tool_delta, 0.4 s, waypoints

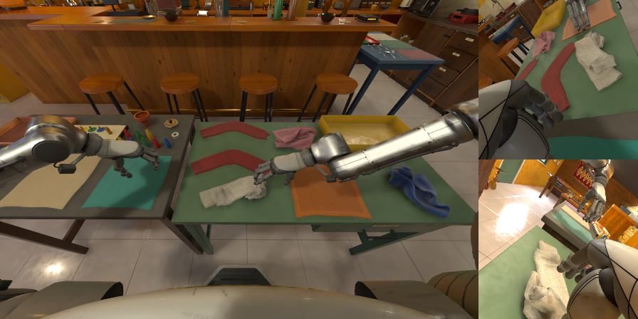R 125 517 320, -24 97 0, -97 -24 0, 104, tips 9 -9 133, 25 112 135, 7 112 135, -11 112 131. L -342 457 331, 0 100 0, -87 0 -50, 69, tips 12 -8 134, 25 -94 135, 7 -93 135, -11 -94 131. Base. Head 0 50. Camera 1397, 0 77 64, 100 0 0

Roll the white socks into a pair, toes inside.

R499536509515500497495t500506501i500496500m500497500r500494500 L500500500500500500501t500500500i500500500m500500500r500500500 B500500500
